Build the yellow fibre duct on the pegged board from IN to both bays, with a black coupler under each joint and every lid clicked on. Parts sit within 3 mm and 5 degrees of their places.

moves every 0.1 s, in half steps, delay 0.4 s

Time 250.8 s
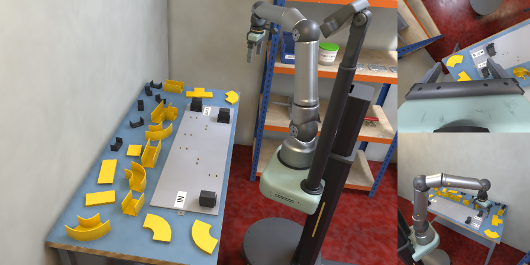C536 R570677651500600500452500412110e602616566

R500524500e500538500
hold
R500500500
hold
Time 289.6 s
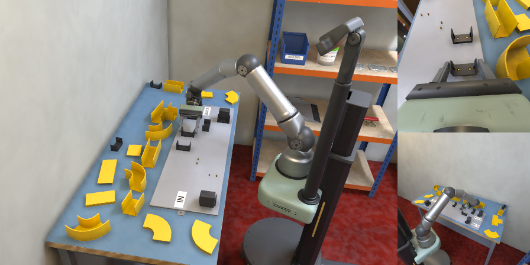C536 R491743583488561421401500515074e554655581

R499478504501500498500
R498462512503502497500
R495454526506510496495
R490456554511520491500
R482466583515530486500
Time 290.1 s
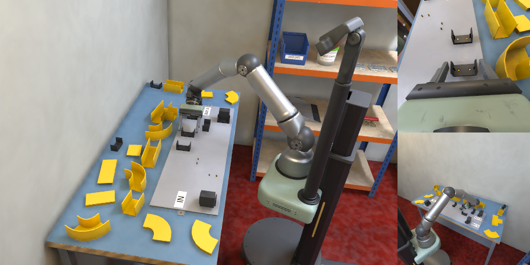C536 R491741584488561421401500515074e554654581

R479482605518538483500
R476494619520544484500
R474500624520548486500
R474502624518552489500
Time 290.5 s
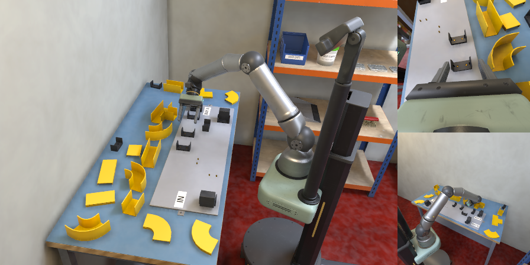C536 R489731595482568429404505529069e557651581

R474504626517554493500
R475504627514554496500
R474504626511554499500
R474502626510554501500
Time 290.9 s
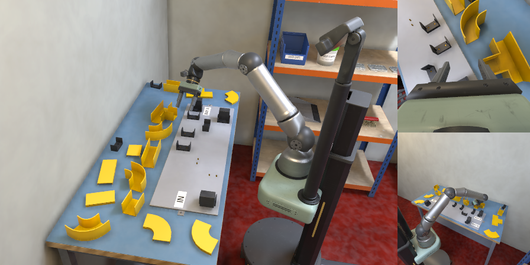C536 R483731622468580449422509562069e556655585

R475500629509554505500
R475500629507554511500
R475500629506554515500
R474500626505554516500
